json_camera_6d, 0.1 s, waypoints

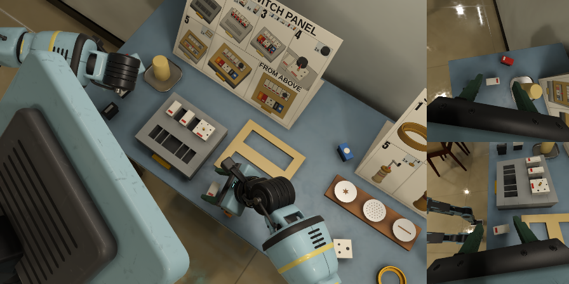R 1 106 1011, -58 -2 82, 46 -84 30, 65. L -249 -183 1077, -25 -16 95, 87 -47 15, 65. Base. Camera 1082, -1 -34 -94
{"right": {"position": [0.001, 0.106, 1.011], "rotation": [-0.675, -0.548, -0.494, 0.458, -0.836, 0.301], "gripper": 0.065}, "left": {"position": [-0.249, -0.183, 1.077], "rotation": [-0.427, -0.867, -0.257, 0.868, -0.472, 0.151], "gripper": 0.065}, "base": [0.000, 0.000, 0.000]}

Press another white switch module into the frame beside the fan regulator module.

{"right": {"position": [0.001, 0.106, 1.011], "rotation": [-0.673, -0.549, -0.496, 0.460, -0.836, 0.300], "gripper": 0.065}, "left": {"position": [-0.257, -0.178, 1.101], "rotation": [-0.580, -0.762, -0.287, 0.734, -0.642, 0.220], "gripper": 0.065}, "base": [0.000, 0.000, -0.001]}
